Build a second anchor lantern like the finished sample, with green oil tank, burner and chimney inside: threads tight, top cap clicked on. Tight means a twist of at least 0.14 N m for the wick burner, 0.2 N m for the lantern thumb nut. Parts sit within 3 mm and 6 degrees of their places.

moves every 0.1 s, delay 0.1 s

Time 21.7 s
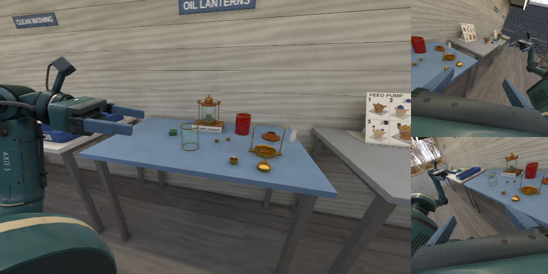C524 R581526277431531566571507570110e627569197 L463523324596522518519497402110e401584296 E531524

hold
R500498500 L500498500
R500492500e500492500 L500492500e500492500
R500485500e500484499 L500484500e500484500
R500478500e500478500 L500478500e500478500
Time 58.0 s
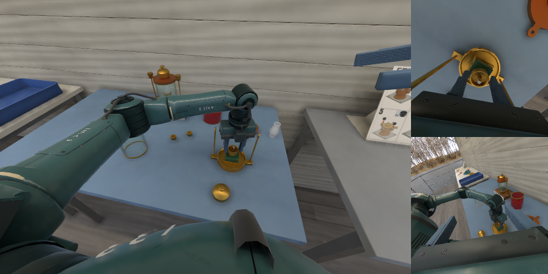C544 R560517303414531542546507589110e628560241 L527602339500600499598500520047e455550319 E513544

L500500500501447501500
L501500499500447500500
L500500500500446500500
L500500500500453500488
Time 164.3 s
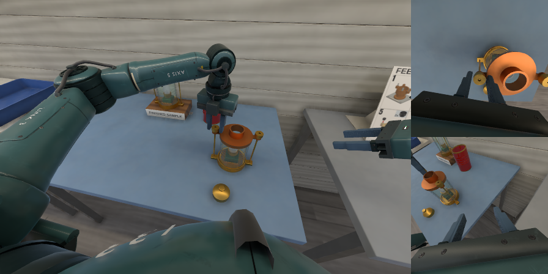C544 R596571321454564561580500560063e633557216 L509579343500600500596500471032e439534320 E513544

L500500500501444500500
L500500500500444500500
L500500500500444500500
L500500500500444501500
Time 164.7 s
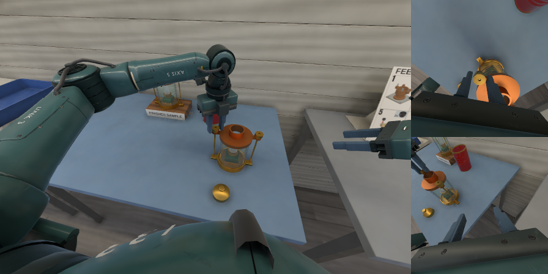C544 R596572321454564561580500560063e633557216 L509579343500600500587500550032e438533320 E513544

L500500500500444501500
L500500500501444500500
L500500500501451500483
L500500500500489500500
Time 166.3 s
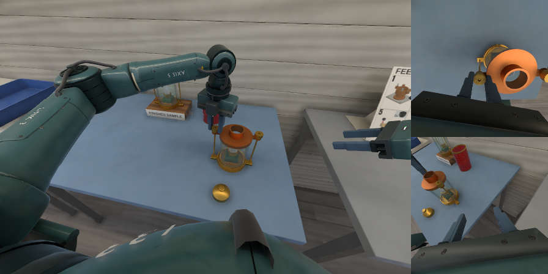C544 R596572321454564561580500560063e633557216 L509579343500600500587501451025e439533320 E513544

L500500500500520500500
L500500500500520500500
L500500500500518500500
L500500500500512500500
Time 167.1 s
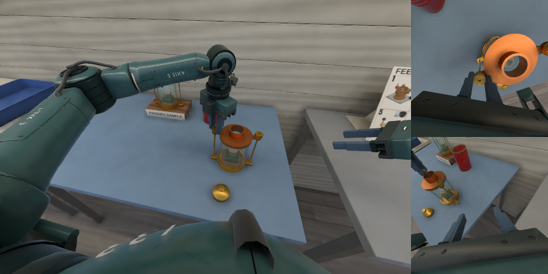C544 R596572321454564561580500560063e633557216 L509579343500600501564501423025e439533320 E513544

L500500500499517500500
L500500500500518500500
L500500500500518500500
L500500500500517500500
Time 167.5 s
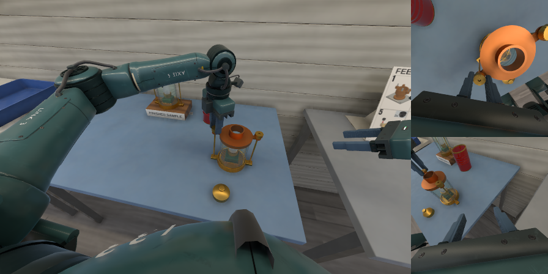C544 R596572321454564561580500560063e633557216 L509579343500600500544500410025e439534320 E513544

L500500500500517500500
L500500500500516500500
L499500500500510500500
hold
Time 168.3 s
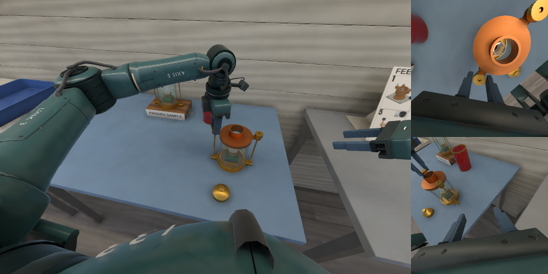C544 R596572321454564561580500560063e633557216 L509579343500600500521501402033e439534320 E513544

hold
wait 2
L500496500
L501491500
L504482500500498500500
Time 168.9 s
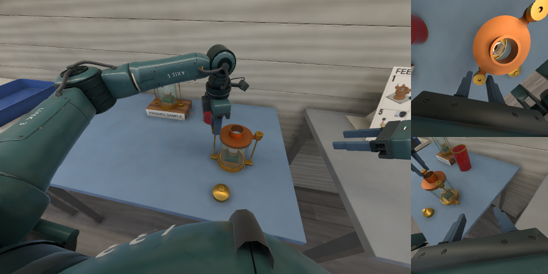C544 R596572321454564561580500560063e633557216 L509579343500600500521500402032e439533320 E513544

L509476500500496500513
L520474499500492500500
L530476496500489500500
L538481492500487500500
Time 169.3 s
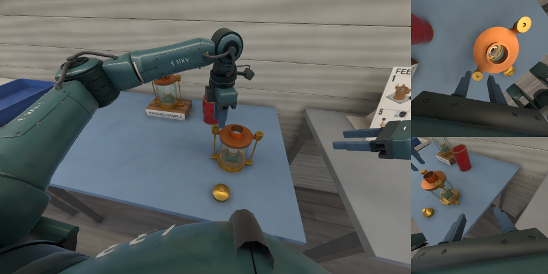C544 R596572321454564561580500560063e633557216 L513570342500600500527500404041e444529320 E513544

L543488488500486500500
L545498486500486500500
L543505486501486500500
L537512491501486500500
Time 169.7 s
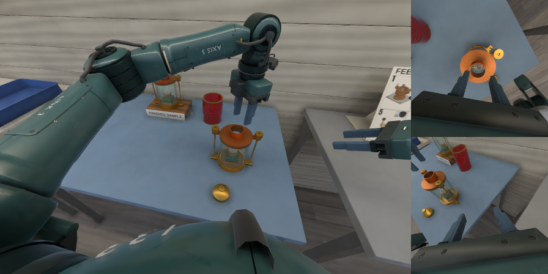C544 R596572321454564561580500560063e633557216 L531564338500600499545500411045e461525319 E513544

L529516495500487500500
L518515499500490499500
L510511502501493499500
hold
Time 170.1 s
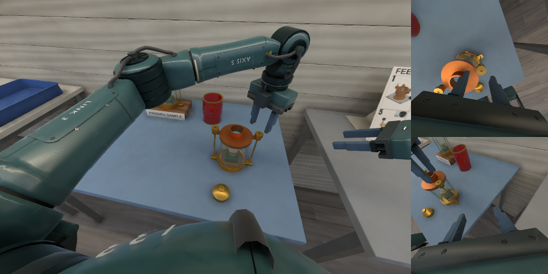C544 R596572321454564561580500560063e632557216 L543570335500600500561500421045e472527316 E513544

L501502500500499500500
hold
L500500500
L500500500
L500502499
L500504498
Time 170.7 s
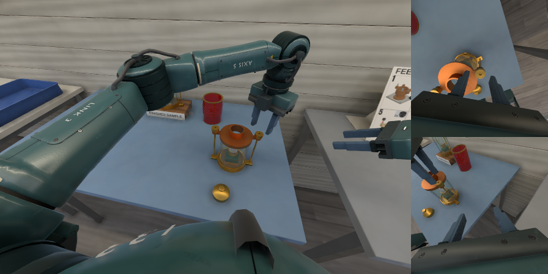C544 R596572321454564561580500560063e633557216 L544572336500600500563500423045e473528315 E513544

L500507498
L500510498
L500515499
L500518500
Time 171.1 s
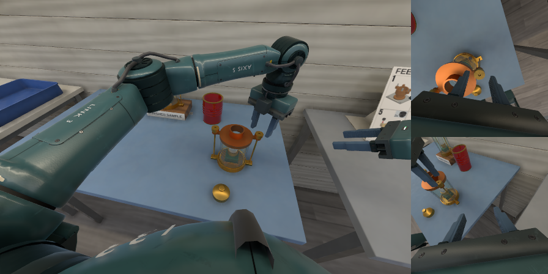C544 R596572321454564561580500560063e633557216 L544574335500600500563500423045e473529316 E513544

L500513500
hold
hold
L500500500500500500470
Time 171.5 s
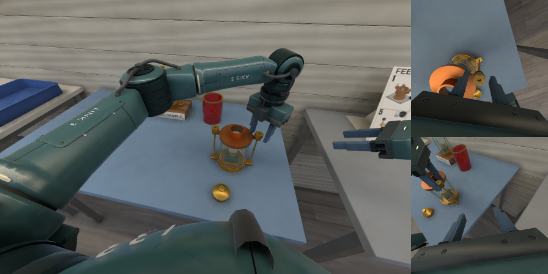C544 R596572321454564561580500560063e633557216 L545579335500600500563500423045e473532316 E513544

hold
hold
hold
hold
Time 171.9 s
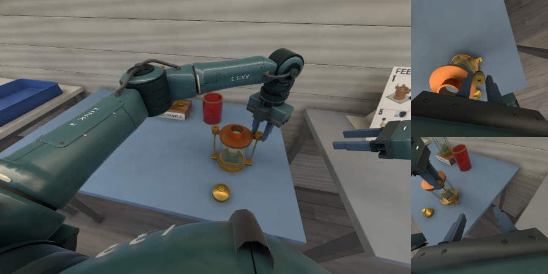C544 R596572321454564561580500560063e633557216 L544579335500600500563500423025e473532316 E513544

hold
L500500499500504500500
L500500500500523499500
L500500500499544499500
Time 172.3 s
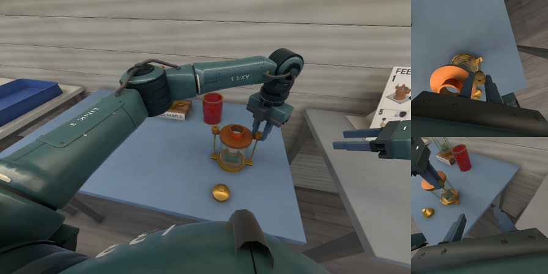C544 R596572321454564561580500560063e633557216 L544579335500600500562500422025e473532316 E513544

L500500500499555500500
L500500499499557500500
L500500499499557500500
L500500499499555499500
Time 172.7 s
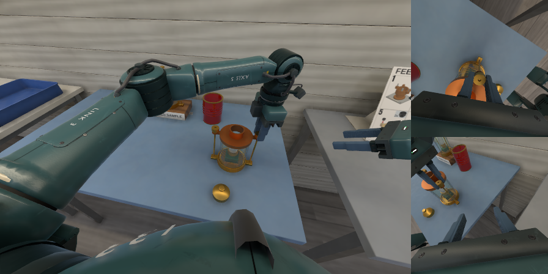C544 R596572321454564561580500560063e633557216 L544579335500600500496500400025e472532316 E513544

L500500499499542499500
L500500499500529500500
L500500499500521500500
L500500499499520500500
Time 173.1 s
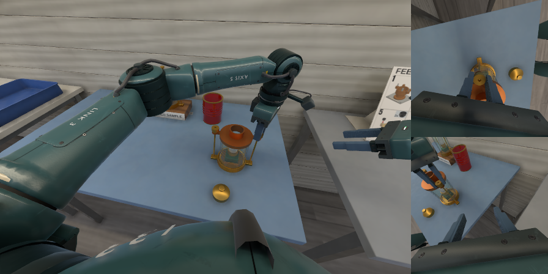C544 R596572321454564561580500560063e633557216 L544579335500600500439500421025e472532316 E513544

L500500500499520500500
L500500500500519500500
L500500500500512500500
hold
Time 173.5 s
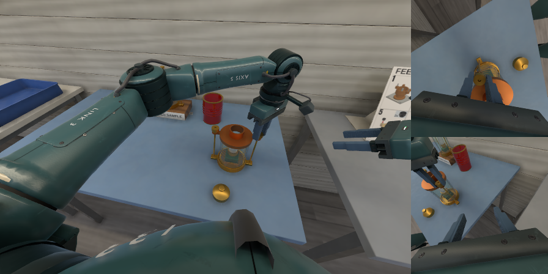C544 R596572321454564561580500560063e633557216 L545579335500600500420500441025e472532316 E513544

hold
L499500500500508500500
L499500500500516500500
L500500500500519500500
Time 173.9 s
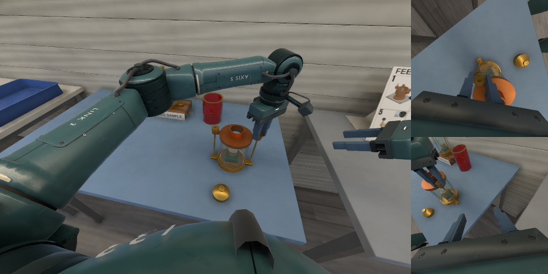C544 R596572321454564561580500560063e633557216 L544579335500600500415500447025e472532316 E513544

L500500500500520501500
L500500500500520501500
L500500500500520500500
L500500500500519500500
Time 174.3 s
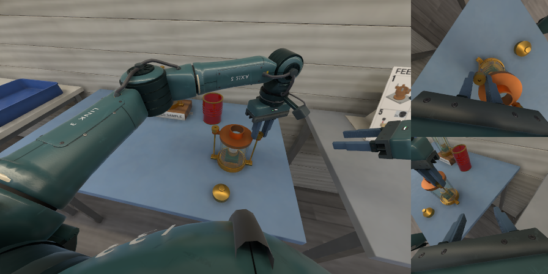C544 R596572321454564561580500560063e633557216 L544579335500600500404500472025e473531316 E513544

L500500500500518500500
L500500500500512500500
hold
hold
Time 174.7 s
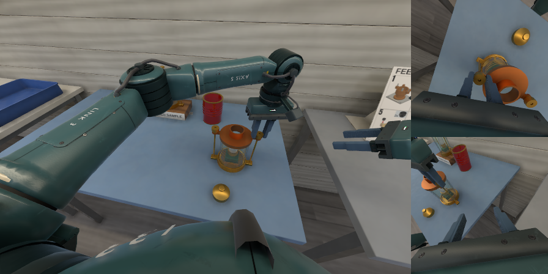C544 R596572321454564561580500560063e633557216 L544579335500600500400500495025e472531316 E513544

L500500500499501500510
L500500500499501500507
hold
hold
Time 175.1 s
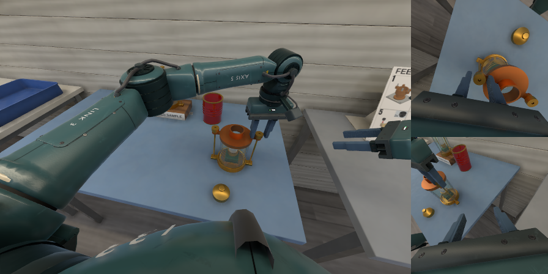C544 R596572321454564561580500560063e633557216 L544579335500600499400500496032e472532316 E513544

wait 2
L500495500
L500490499
L498483497499497499500
L496480494498495498500
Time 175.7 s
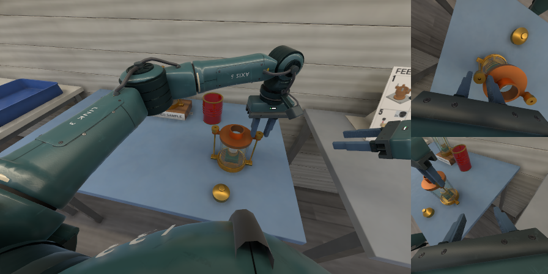C544 R596572321454564561580500560063e633557216 L544577335500600499400500496032e473531316 E513544

L493481491495491496500
L491485487493488494513
L488489485491485493500
L487493483491484493500
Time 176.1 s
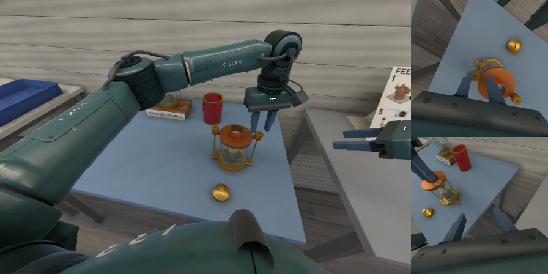C544 R596572321454564561580500560063e633557216 L542570331506600494401505484037e467529318 E513544

L485496483491484493500
L485498483490485493500
L484501484490485493500
L483504484491484493500
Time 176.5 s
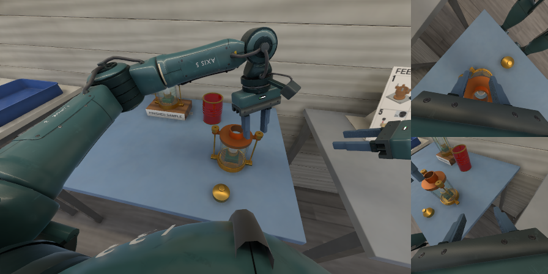C544 R596572321454564561580500560063e633557216 L536568324520597484409512461045e454533320 E513544

L482506484491484493500
L482508484490484493500
L482511485490485493500
L482513486490485493500
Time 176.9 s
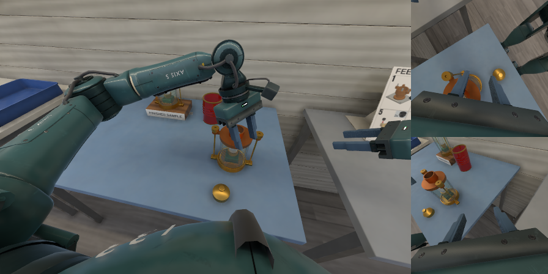C544 R596572321454564561580500560063e633557216 L529570317534591478422514439045e438540320 E513544

L483515486491484493500
L483518486491484493500
L483521487491485493500
L483523488490485493500
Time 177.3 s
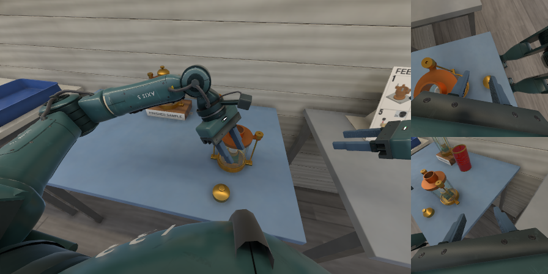C544 R596572321454564561580500560063e633557216 L521577311549584476440512421045e422548315 E513544

L484525488490484493500
L486526489491484493500
L488527490492486493500
L489526492492487494500
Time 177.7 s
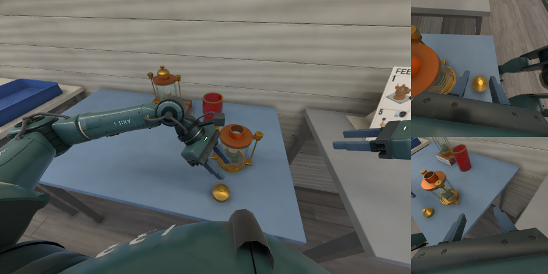C544 R596572321454564561580500560063e633557216 L514587307563574478461506408045e407557306 E513544

L492520494494490496500
L495512496497494497500
L498505498
L499502500
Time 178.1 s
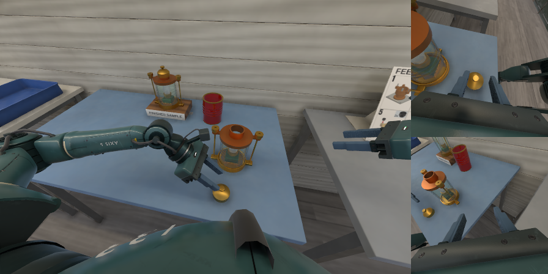C544 R596572321454564561580500560063e633557216 L511596304571568482475500403045e399561298 E513544

hold
hold
L504502500
L508505501
L511508501499500500500
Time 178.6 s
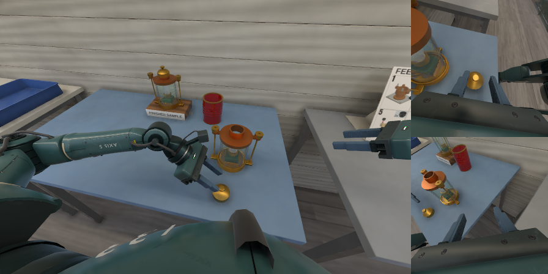C544 R596572321454564561580500560063e633557216 L511596304572568482475501403045e399562298 E513544

L510511500
L507513500
L504515500500499500489
L502518500
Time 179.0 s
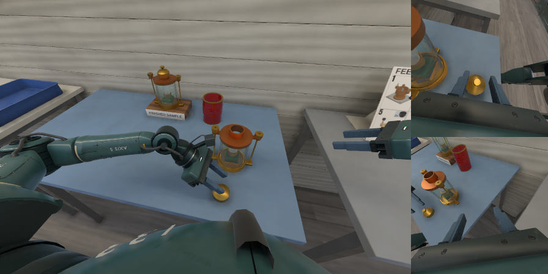C544 R596572321454564561580500560063e633557216 L515601304572567481475500403045e402565300 E513544

L501519500
L500512500
hold
hold
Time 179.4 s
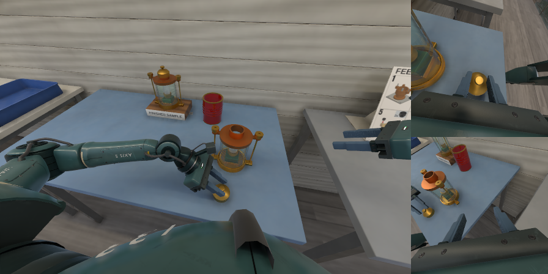C544 R596572321454564561580500560063e633557216 L516608304572567482476499403034e403568299 E513544

L500500500500500500466
hold
hold
hold
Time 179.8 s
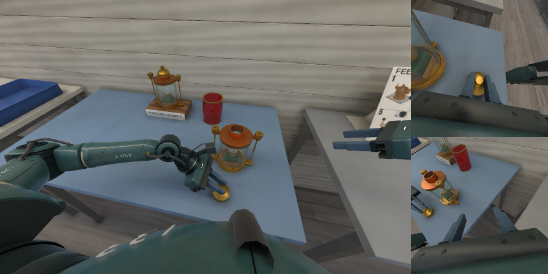C544 R596572321454564561580500560063e633557216 L516608304572567482476500403019e403568299 E513544

hold
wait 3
L500496500
L499489501
L497478503500499500500
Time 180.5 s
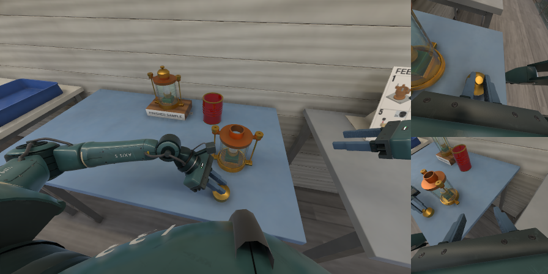C544 R596572321454564561580500560063e633557216 L516607304572567482476500403018e403567299 E513544

L494469506500497500500e493483504
L490460512500495500500
L488454516500492500500
L489450518500490500500
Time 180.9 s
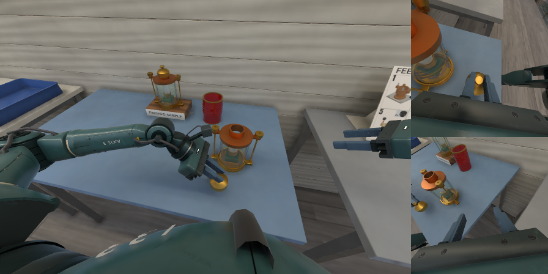C544 R596571321454564561580500560063e633557216 L512592308572568486482500402018e400561300 E513544

L493449520500488500500
L500449522500486500500
L507452524500485500500
L513460528500484500500
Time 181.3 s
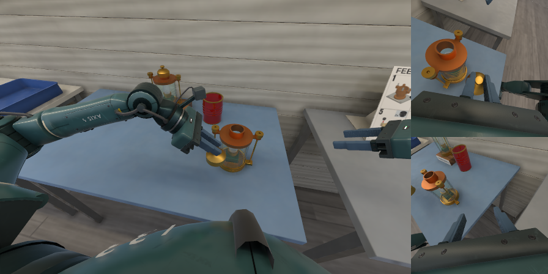C544 R596571321454564561580500560063e633557217 L510570316574567500501500400018e398551301 E513544

L518470532500483500500
L519483535500483500500e522488517
L517494535500485500500
L512501529500489500500
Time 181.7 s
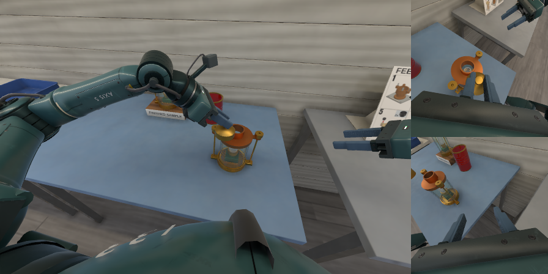C544 R596571321454564561580500560063e633557216 L517559330572567517524499403018e406545309 E513544

L508504520500493500500
L503503510501496500500
hold
hold
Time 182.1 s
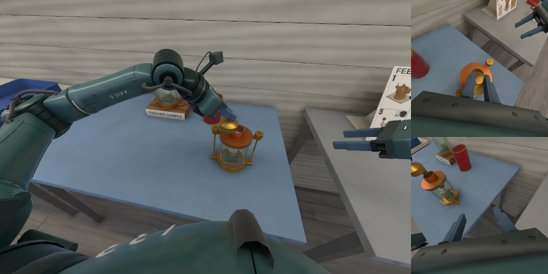C544 R596571321454564561580500560063e633557216 L520560337570567524533499406018e411545311 E513544

L500500500
L502500500
L507500502
L512501504
L516501506
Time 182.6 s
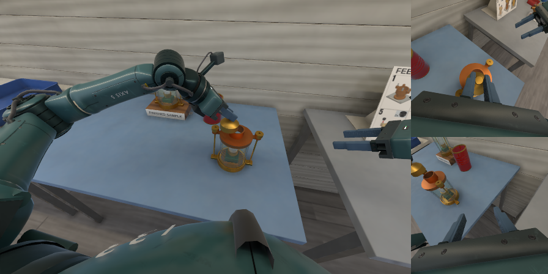C544 R596571321454564561580500560063e633557217 L521560337570567524533499406018e413545312 E513544

L517501506
L513501504
L507502502
L502505501
